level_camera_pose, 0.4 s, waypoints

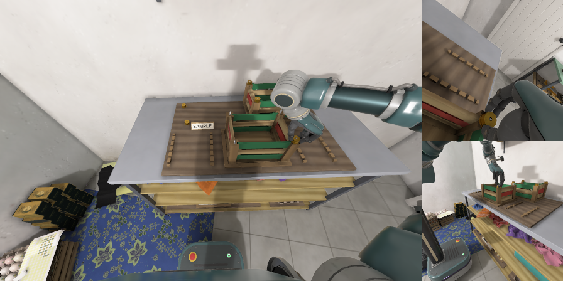R 298 392 326, 0 100 -1, 100 0 -9, 18, tips 15 32 124, 24 64 125, 7 65 126, -11 43 56, -22 42 51. Base. Camera 1357, -2 78 63, 100 2 0
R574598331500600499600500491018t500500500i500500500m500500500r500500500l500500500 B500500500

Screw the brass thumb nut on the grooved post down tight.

R574598331500600499595500469003t502523492i498490497m499487495l501499501
